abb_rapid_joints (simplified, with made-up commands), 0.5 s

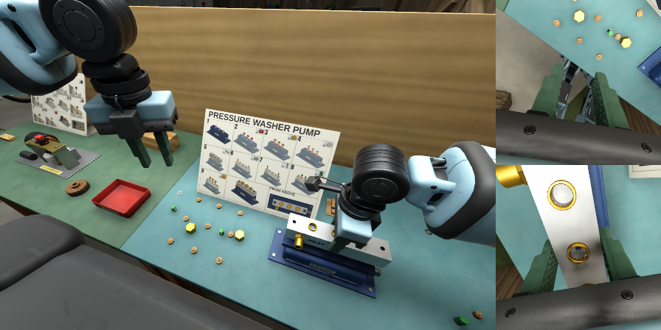R joints 111 30 -96 114 90 -85 -6, 412 -93 136, 1 0 -100, 100 0 1, 44. L joints 150 63 -106 126 117 -97 87, 348 281 313, 0 -1 -100, 43 -90 0, 32. Torso joints 463. Base. Camera 156 28 546, 69 25 -68, 34 -94 0
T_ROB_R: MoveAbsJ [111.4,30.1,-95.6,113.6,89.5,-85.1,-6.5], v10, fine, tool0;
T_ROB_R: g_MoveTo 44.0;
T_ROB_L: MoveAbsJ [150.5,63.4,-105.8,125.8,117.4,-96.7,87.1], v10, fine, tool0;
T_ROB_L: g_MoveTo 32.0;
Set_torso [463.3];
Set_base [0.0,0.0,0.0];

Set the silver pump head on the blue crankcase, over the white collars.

T_ROB_R: MoveAbsJ [110.4,29.9,-96.7,113.5,88.0,-84.0,-6.3], v30, fine, tool0;
T_ROB_R: g_MoveTo 31.4;
T_ROB_L: MoveAbsJ [150.6,63.4,-105.7,125.8,117.5,-96.8,87.1], v10, fine, tool0;
Set_base [0.1,0.0,0.0];
